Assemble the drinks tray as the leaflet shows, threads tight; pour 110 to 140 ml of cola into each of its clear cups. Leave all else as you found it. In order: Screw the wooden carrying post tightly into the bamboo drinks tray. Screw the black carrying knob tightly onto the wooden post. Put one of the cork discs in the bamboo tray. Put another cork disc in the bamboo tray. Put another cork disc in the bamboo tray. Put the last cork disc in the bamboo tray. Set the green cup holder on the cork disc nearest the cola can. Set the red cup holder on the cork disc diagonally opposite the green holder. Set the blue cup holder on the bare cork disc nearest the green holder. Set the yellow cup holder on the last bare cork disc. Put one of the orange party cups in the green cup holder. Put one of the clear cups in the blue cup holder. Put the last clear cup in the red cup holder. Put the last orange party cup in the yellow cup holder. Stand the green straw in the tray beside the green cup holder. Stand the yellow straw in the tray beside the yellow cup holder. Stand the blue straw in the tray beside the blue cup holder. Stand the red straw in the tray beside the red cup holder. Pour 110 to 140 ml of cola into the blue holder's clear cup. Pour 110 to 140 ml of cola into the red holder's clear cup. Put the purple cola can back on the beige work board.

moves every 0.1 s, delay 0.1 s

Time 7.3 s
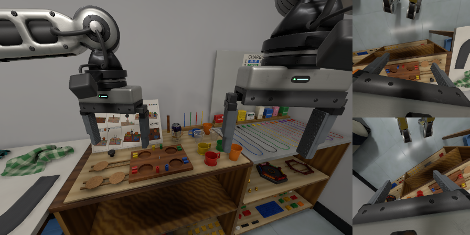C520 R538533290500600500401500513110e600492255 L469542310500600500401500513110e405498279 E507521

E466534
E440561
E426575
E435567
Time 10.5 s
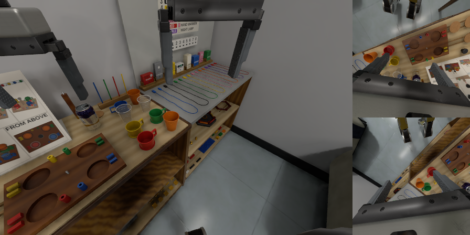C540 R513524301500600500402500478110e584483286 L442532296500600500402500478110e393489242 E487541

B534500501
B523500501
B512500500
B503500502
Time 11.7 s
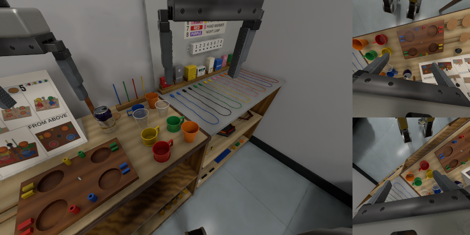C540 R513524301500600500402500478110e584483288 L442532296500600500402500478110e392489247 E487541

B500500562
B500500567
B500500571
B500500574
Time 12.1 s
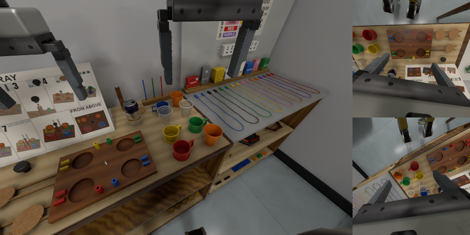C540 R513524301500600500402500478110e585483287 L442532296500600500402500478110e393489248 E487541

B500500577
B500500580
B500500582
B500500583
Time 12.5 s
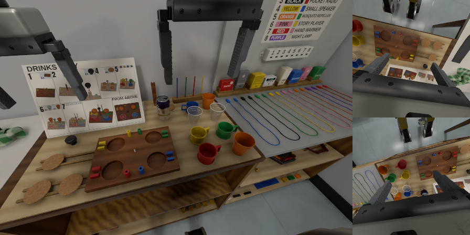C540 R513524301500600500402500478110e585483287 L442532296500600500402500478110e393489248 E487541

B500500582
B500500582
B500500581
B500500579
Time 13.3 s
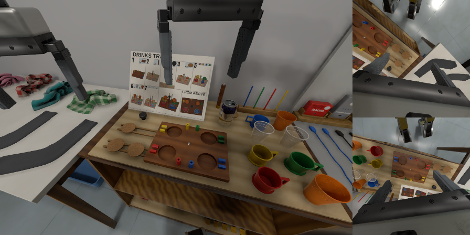C540 R513524301500600500402500478110e585483287 L442532296500600500402500478110e393489248 E487541

B500500559
B500500554
B500500548
B500500541
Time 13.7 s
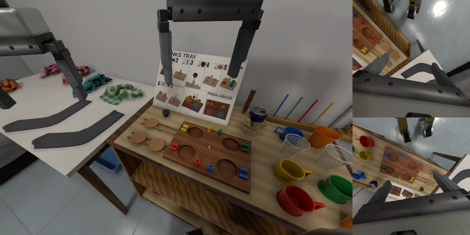C540 R513524301500600500402500478110e584483288 L442532296500600500402500478110e392489247 E487541

B500500534
B500500527
B500500520
R501500500 B500500513
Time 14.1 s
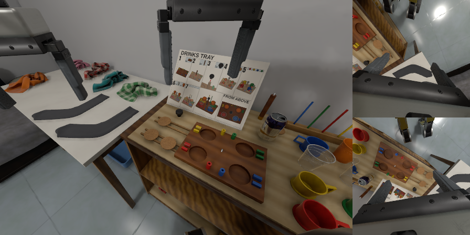C540 R513524301500600500402500478110e583483289 L442532296500600500402500478110e392489246 E487541

L501500501
hold
hold
hold
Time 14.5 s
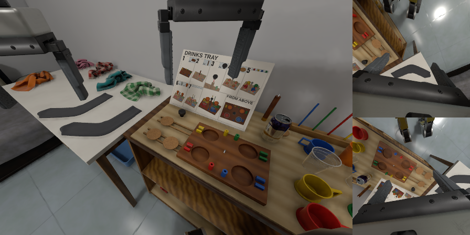C540 R513524301500600500402500478110e583483290 L442532296500600500402500478110e392489245 E487541

hold
R506502504500501500497 L495503498
R513504509500502500487 L488508495
R524507516500503500500 L478515491
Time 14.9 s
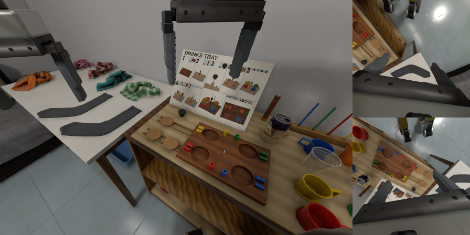C540 R515524302500600500402500479097e584483290 L440533295500600500402500478110e391490245 E487541

R535510522500505500484 L468520487
R542512527500507500500e530519494 L462524485
R545512529500508500481e529519491 L459526484
R545513530500510500500e527520492 L460525484
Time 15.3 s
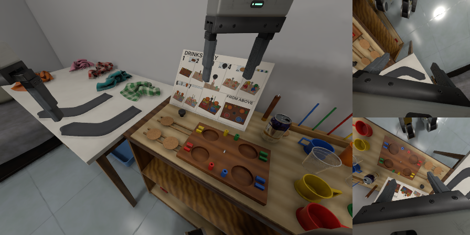C540 R531529312499600500401499488067e595490288 L426543290500600500402500478110e382499236 E487541

R546513530500511499488e524520492 L465522485
R546513530500511499500e521519492 L475516489
R546513530500511499500e518518492 L485510494
R546513530501512500500 L493504498
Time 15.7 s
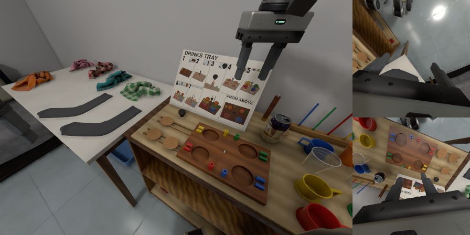C540 R551534325499600499400499504050e606499285 L413551284500600500402500478110e375510225 E487541

R546513531501513500500
R546513530500513499500
R546513530500512499500
R546513531501512499500e503506499 L500500500
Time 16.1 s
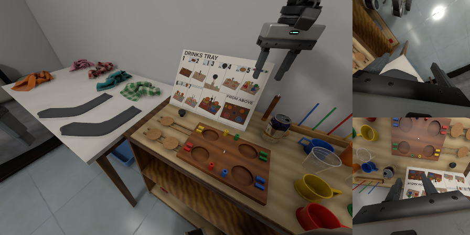C540 R571540338499600499403500523050e611506283 L411552284500600500402500478110e375511223 E487541

R546513531501512500500e500503502
R546512531501511500500
R546513531501511499500
R545513531500510499500
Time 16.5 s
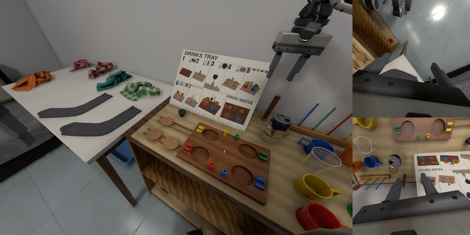C540 R592546351499600500408499539050e611509284 L411552284500600500402500478110e375511223 E487541

R544513530500509499500
R538515527501507499500
R530519522501506499500
R518526514501504500500
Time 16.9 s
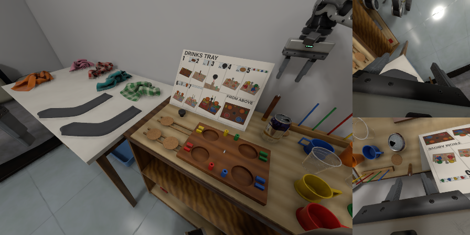C540 R610553363499600499414500551050e605511291 L411552284500600500402500478110e375511223 E487541

R507530507501502500500
R502526503
R499518502
R499509501
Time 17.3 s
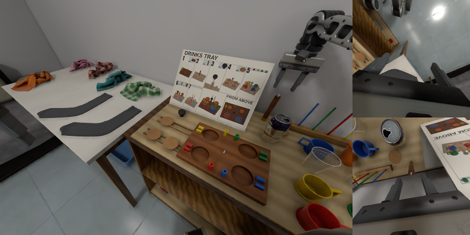C540 R613564365499600500415500553050e604516294 L411552284500600500402500478110e375511223 E487541

R500503500
hold
hold
hold
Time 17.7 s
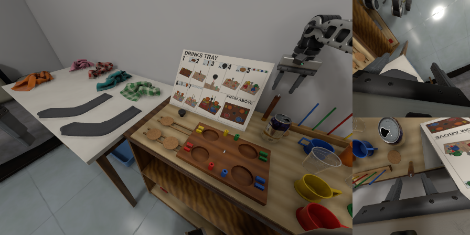C540 R613566365499600500415500553050e604517294 L411552284500600500402500478110e375511223 E487541

R499505500
R500512500
R501520499
R500524499
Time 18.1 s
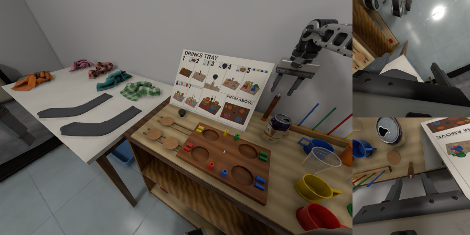C540 R613569365500600500415500553050e605518294 L411552284500600500402500478110e375511223 E487541

R500526500
R500524500e501505500
R500518500
R500511500
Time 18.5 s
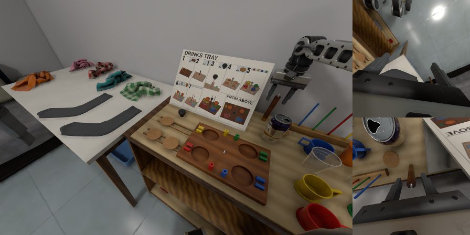C540 R613580365500600500415500553050e606521293 L411552284500600500402500478110e375511223 E487541

R500506500
hold
hold
R500500500500500500460
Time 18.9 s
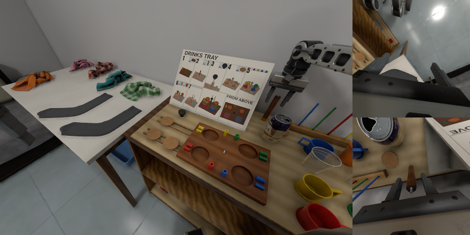C540 R613582365500600500415500553050e606522294 L411552284500600500402500478110e375511223 E487541

R500500500500500500460
R500500500500500500471
hold
hold
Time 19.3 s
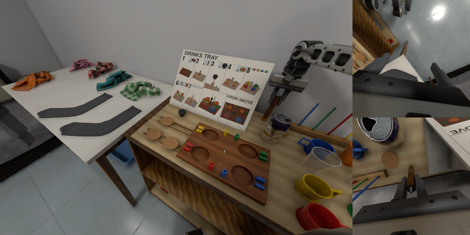C540 R613582365500600500415500553021e606522294 L411552284500600500402500478110e375511223 E487541

hold
R500493500
R500484500
R500473500
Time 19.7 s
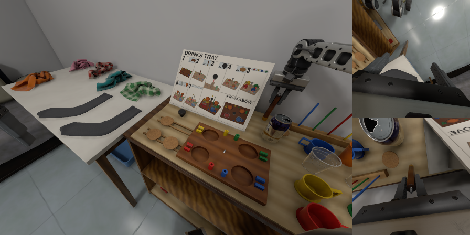C540 R613580365499600500415500553021e606522293 L411552284500600500402500478110e375511223 E487541

R499464500
R500455500
R500451499
R495458497
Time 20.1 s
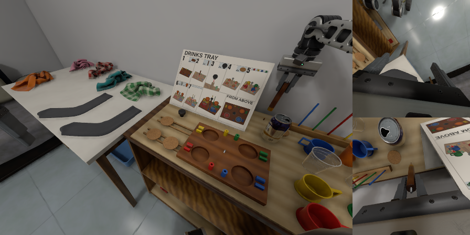C540 R613563365499600500415499553021e605516294 L411552284500600500402500478110e375511223 E487541

R490470493500499499500
R480486485500497500500
R471499477500497500500
R464508472500496500500
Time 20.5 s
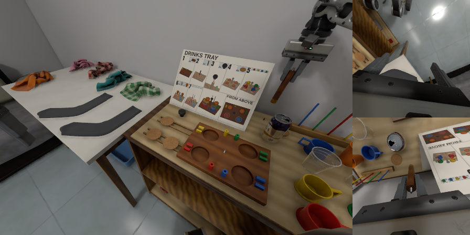C540 R607553360500600500414500551021e606511291 L411552284500600500402500478110e375511223 E487541

R459512469500496501500e520506477
R458514468499495501500
R457514467499495501500
R457514467499495501500
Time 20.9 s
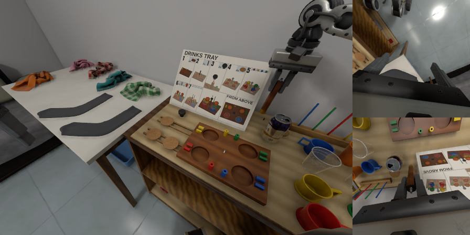C540 R589558347501600501411500545021e615514281 L411552284500600500402500478110e375511223 E487541

R457514467499494501500
R457514467499494501500
R458514467499495501500e500498499
R457514468500495501500
